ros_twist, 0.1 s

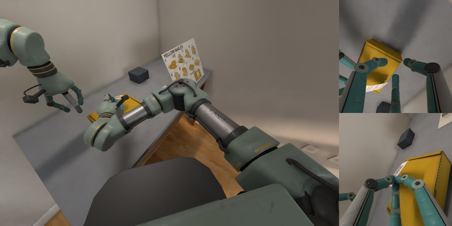R 552 148 157, 97 6 -25, -24 -14 -96, 0, tips 0 -8 146, 6 4 146, -5 3 145. L 522 291 177, 0 0 -100, -20 98 0, 42, tips 0 29 146, 25 -14 147, -25 -14 147. Base. Camera 103 -14 504, 67 -16 -73, -22 -97 0

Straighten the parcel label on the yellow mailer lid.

right_twist: {linear: {x: 0.001, y: -0.005, z: 0.000}, angular: {x: 0.00, y: 0.00, z: 0.00}}
right_gripper: {position: 0.001}
right_thumb: {thumb_x: 0.000, thumb_y: 0.000, thumb_z: 0.000}
right_index: {index_x: 0.000, index_y: 0.000, index_z: 0.000}
right_middle: {middle_x: 0.000, middle_y: 0.000, middle_z: 0.000}
left_twist: {linear: {x: 0.001, y: -0.005, z: 0.001}, angular: {x: 0.00, y: 0.00, z: 0.00}}
left_gripper: {position: 0.042}
left_thumb: {thumb_x: 0.000, thumb_y: 0.000, thumb_z: 0.000}
left_index: {index_x: 0.000, index_y: 0.000, index_z: 0.000}
left_middle: {middle_x: 0.000, middle_y: 0.000, middle_z: 0.000}
cmd_vel: {linear: {x: 0.001, y: -0.002}, angular: {z: 0.01}}
